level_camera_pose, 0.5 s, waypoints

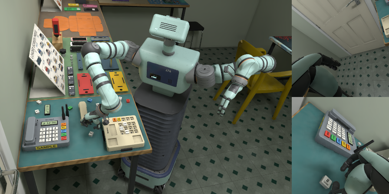R -168 886 857, 0 100 -1, -98 0 21, 16, tips 14 19 90, 14 60 91, 5 36 62. L 417 659 825, 0 100 -1, 55 1 83, 81, tips 13 10 103, 18 -89 104, 3 -90 105. Base. Camera 933, 7 61 79, 99 -11 0
R458722464500600499402500521016t500500500i500500500m500500500 L604665456500600499555501583081t500500500i500500500m500500500 B500500500

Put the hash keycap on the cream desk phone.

R458733464500600500402500520016m500500499
